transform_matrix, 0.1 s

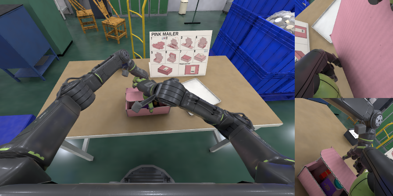R 424 21 973, 17 12 -98, 83 51 21, 96, tips 15 -24 116, 21 119 117, 4 119 118, -13 119 113, -28 116 93. L 599 34 863, -6 6 -100, -9 99 6, 57, tips 15 2 124, 15 -96 125, 7 -44 74, -10 -40 66, -22 -39 59. Base. Head 0 52. Camera 99 0 1394, 61 0 -79, 0 -100 0
right matrix: -0.526 0.833 0.170 0.424 0.850 0.513 0.120 0.021 0.013 0.208 -0.978 0.973; gripper: 0.096; thumb: 0.015 -0.024 0.116; index: 0.021 0.119 0.117; middle: 0.004 0.119 0.118; ring: -0.013 0.119 0.113; little: -0.028 0.116 0.093
left matrix: -0.994 -0.091 -0.060 0.599 -0.094 0.994 0.056 0.034 0.055 0.062 -0.997 0.863; gripper: 0.057; thumb: 0.015 0.002 0.124; index: 0.015 -0.096 0.125; middle: 0.007 -0.044 0.074; ring: -0.010 -0.040 0.066; little: -0.022 -0.039 0.059
base: 0.000 0.000 0.000
head: -0.002 0.908

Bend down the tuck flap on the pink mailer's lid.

right matrix: -0.526 0.833 0.170 0.426 0.850 0.513 0.120 0.021 0.012 0.207 -0.978 0.972; thumb: 0.015 -0.025 0.116; little: -0.028 0.116 0.094
left matrix: -0.994 -0.091 -0.060 0.599 -0.094 0.994 0.057 0.034 0.055 0.062 -0.997 0.863; little: -0.021 -0.040 0.059
head: 0.001 0.907
